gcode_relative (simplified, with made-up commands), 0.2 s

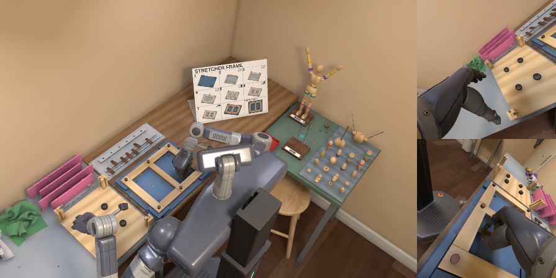R 361 -202 16, -10 -1 -100, -1 100 -1, 3, tips 15 34 124, 16 60 125, 7 45 63, -10 43 56, -22 42 51. L 348 321 203, 0 0 -100, -100 0 0, 96, tips 15 12 123, 21 -106 124, 4 -106 125, -13 -107 122, -28 -104 102. Base. Camera -335 659 1571, 37 -54 -76, -76 -64 9

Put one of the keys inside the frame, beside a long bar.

T1 G91 G1 X1.2 Y0.1 Z0.1 A0.0 B0.0 C0.0 S1.7
T1 M100 (thumb) -2.0 -13.0 3.1
T1 M100 (index) -1.3 14.2 4.1
